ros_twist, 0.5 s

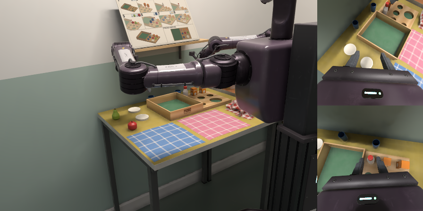R 656 92 119, 57 30 -77, 47 -88 0, 38. L 524 399 155, 42 -49 -77, -76 -66 0, 64. Base. Camera -700 697 539, 89 -28 -35, -31 -95 -6

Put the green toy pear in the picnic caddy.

right_twist: {linear: {x: -0.008, y: -0.022, z: 0.011}, angular: {x: 0.00, y: 0.00, z: 0.03}}
right_gripper: {position: 0.038}
left_twist: {linear: {x: 0.000, y: 0.016, z: -0.006}, angular: {x: 0.00, y: 0.00, z: 0.05}}
left_gripper: {position: 0.064}
cmd_vel: {linear: {x: 0.000, y: 0.000}, angular: {z: 0.000}}
